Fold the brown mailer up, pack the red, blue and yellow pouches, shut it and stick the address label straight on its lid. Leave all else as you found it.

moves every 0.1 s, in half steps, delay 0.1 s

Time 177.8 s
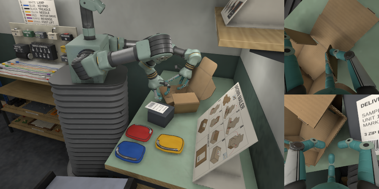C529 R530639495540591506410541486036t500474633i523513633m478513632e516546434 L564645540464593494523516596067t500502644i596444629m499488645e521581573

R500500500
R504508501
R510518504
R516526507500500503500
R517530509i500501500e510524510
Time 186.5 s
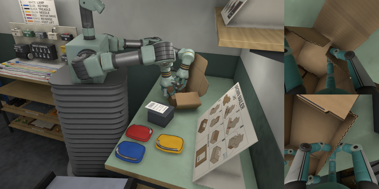C529 R543646509517599501402517490000t500491632i505506632m495506631e520556447 L563648540482598497525508597071t500504645i600442624m495491647e519582586

hold
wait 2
R506504503 Li499500501
hold
hold
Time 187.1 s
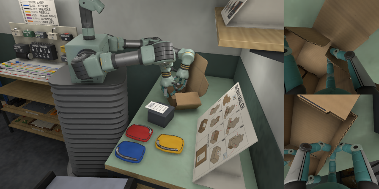C529 R543646509517599501402517490001t500491632i505506632m495506631e520556447 L564648540483598497525508597071t500504645i601442623m495491647e519582586

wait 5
R508504503 L496516499
R511504503
R511504503 L499514499
R513506504
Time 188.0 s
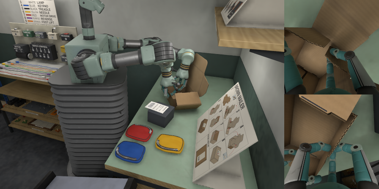C529 R544646509517599501402517491001t500491632i505506632m495506631e521556447 L564648540483599497525508597071t500503645i601442623m496491646e519582586

R514506503
R514506503 L500514500
hold
hold
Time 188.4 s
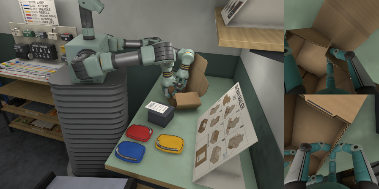C529 R545646509517599501402517491001t500491633i505506632m495506631e521556447 L564648540483599497525507597069t500503645i599442625m496490646e519582586

Lm506513495
hold
hold
Li495503505
Li494504507
Rt500519483i479484476m521485477
Lt500490494i496503505m506513495
Li496502504
hold
Lm505513495
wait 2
L499512499503500497500
L500510500503500494500
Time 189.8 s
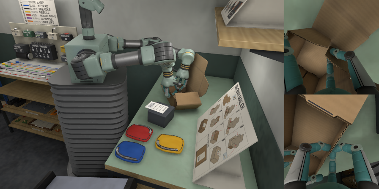C529 R545646509517599502402517491001t500491632i505506632m495506631e521557447 L564648540483598497525508597068t500503645i598443627m495491646e519582585

L500508500503500492500
L501506501503502492500
Li494503506
hold
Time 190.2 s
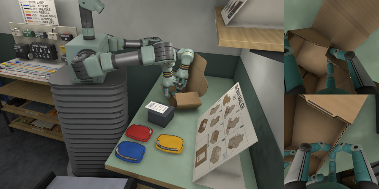C529 R545646509517599502402517491001t500491632i505506632m495506631e521556447 L564648540485599497525507597069t500503645i598443627m495491647e519582587

hold
Rt500515487i483487483m516488484 L500510500
Rt500505496i493495495m506495495 L500514500
R504506501t500499500i500500501m499500500 L501516501
Rt500498500i501501500m498501500 L501518501
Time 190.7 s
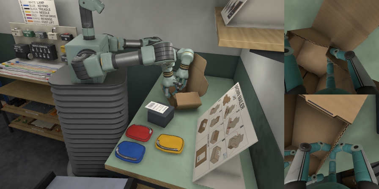C529 R545646509517599502402517491002t500490633i506507632m494507631e521556448 L564648540486599497526507596069t500504645i598443627m495491647e519582587

Rt500497500i503501500m497501500 L501518501503500494500
R503502500t500496500i503501499m497501500
R503490500t500489500i512505500m488505500
R500476500t500482500i522509500m478509500
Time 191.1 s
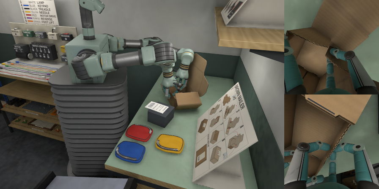C529 R546647510517598502402518490009t500486633i508508632m491509631e521557448 L564648540485599497526507596069t500503645i599443626m495491647e519582587

R500448500t500481505i526512509m471513509
R499426499t500483510i518509511m481509511 L500516503
R501408496501504501500t500490508m491504509
R504406493503510503500
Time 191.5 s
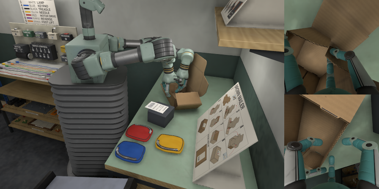C529 R546638510518598502402518491063t500463640i534520641m464521641e520552447 L564648540485599497526507596069t500503645i599443626m495491647e519582587

R513422484506528509500t500498501m501499501
R524442476508546511500
R533466468511560517500t500500499
R538480462514568517500t500499500
